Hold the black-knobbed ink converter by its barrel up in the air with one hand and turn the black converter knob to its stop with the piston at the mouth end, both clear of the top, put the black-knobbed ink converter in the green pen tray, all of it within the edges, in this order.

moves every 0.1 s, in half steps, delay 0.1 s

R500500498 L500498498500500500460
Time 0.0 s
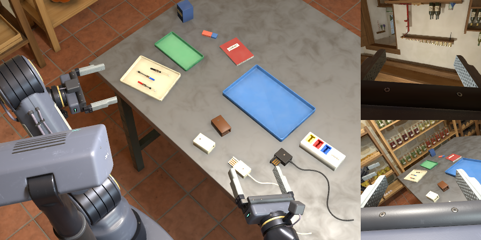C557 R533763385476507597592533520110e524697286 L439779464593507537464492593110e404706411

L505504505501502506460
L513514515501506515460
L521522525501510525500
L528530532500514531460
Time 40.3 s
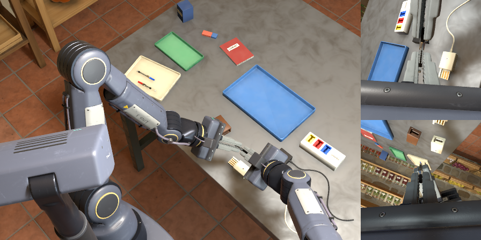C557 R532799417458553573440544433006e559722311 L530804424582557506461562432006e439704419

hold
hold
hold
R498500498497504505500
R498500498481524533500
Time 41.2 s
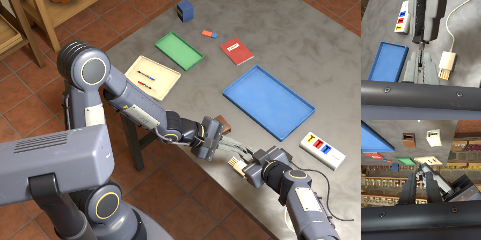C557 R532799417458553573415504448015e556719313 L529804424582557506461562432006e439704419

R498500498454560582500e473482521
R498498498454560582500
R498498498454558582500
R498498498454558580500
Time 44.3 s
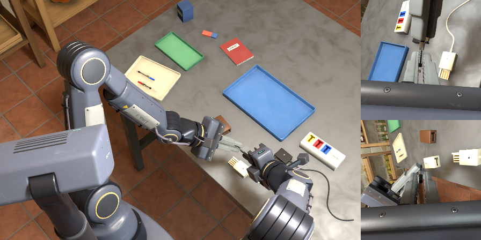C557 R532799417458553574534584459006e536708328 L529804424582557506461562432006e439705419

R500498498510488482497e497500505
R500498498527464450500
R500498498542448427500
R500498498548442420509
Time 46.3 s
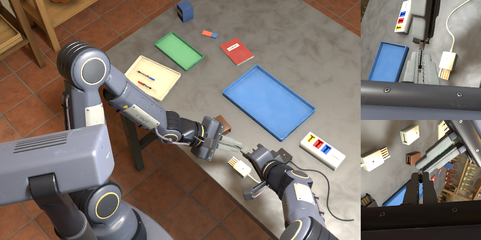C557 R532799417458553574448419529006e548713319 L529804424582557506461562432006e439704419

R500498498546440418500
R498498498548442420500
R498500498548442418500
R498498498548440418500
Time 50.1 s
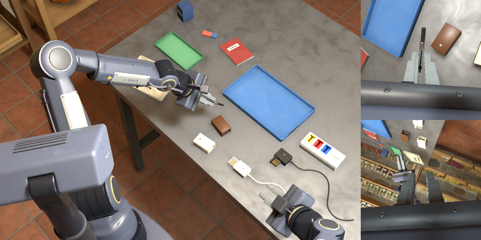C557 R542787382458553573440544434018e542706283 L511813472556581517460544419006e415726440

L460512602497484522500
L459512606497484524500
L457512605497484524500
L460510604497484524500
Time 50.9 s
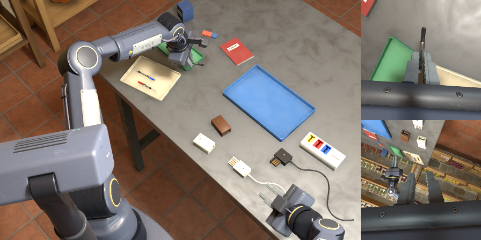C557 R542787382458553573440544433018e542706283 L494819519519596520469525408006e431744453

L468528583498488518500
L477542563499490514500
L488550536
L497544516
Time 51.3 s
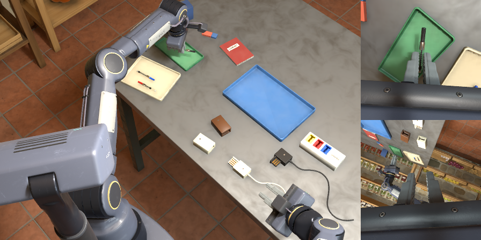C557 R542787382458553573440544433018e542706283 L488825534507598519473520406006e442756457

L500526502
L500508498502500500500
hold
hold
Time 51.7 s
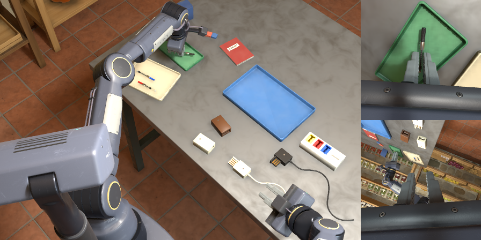C557 R542787382458553573440544433018e542706283 L488831536506598520474520406006e444761458

hold
L500500500
L500504500500498500500
L500506498
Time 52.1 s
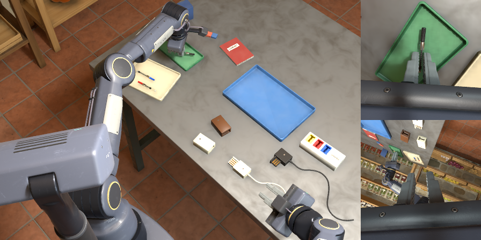C557 R542787382458553573440544433018e542706283 L488831536506598520474520406006e444761458

L500506498
L500506498
L500508498
L498506498502500500500
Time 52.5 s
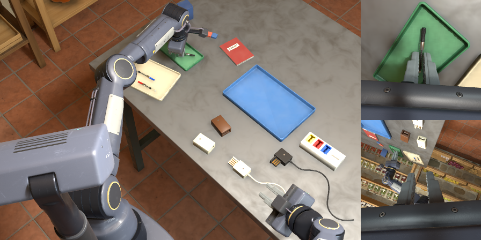C557 R542787382458553573440544433018e542706283 L488833536505598520475520405006e445762458

L498504498
L498502498
L500504498
L500504498
L498498498
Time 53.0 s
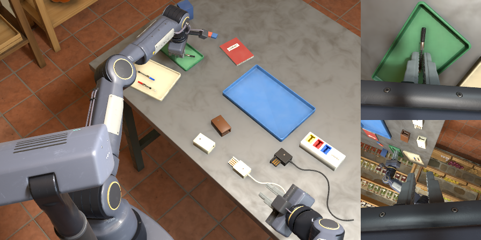C557 R542787382458553573440544433018e542706283 L488834536505598520474521406006e445763458

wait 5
L500498498
L500496498
hold
hold
L498498498500500500510
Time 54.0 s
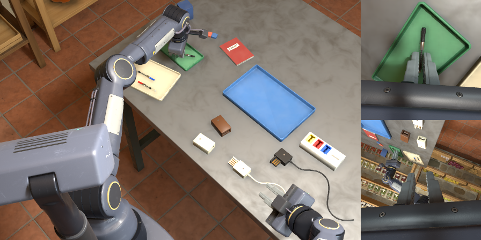C557 R542787382458553573440544433018e542706283 L488834536505598520475521406006e445763458

hold
hold
L501498496
L501490496
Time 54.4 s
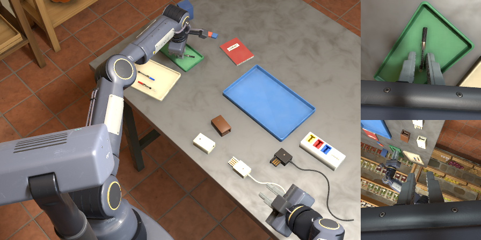C557 R542787382458553573440544433018e542706283 L488834536505598520475521406016e445763458

L499474496
L497450493
L498428491
L498418489
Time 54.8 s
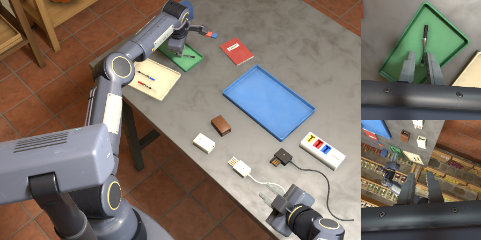C557 R542787382458553573440544433018e542706283 L488828536505598520475521406016e444760458

L499418487
L497428487
L496446489
L497464493
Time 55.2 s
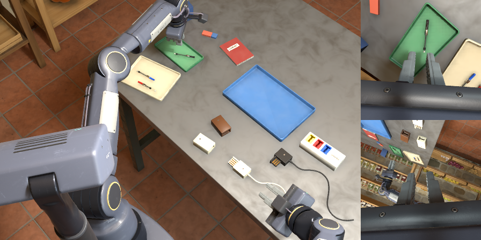C557 R542787382458553573440544433018e542706283 L487812534505598520475521406016e443751456

hold
L500494498
hold
hold
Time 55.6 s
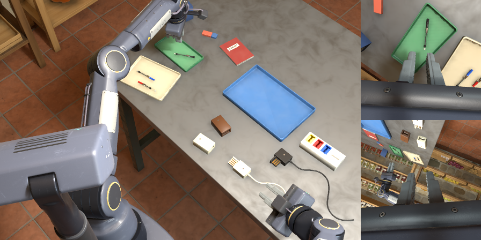C557 R542787382458553573440544433018e542706283 L487809533505598520475521406016e443749455

hold
hold
hold
hold
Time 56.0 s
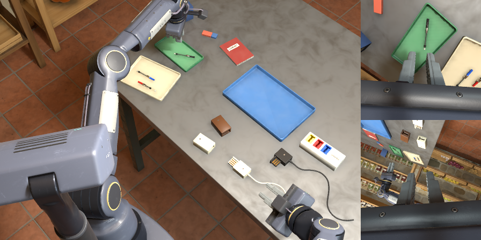C557 R542787382458553573440544433018e542706283 L487809533505598520475521406016e443749455

hold
hold
hold
hold
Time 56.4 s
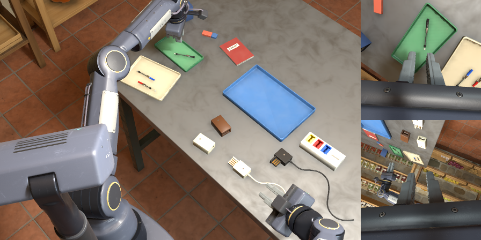C557 R542787382458553573440544433018e542706283 L487809533505598520475521406016e443749455

done
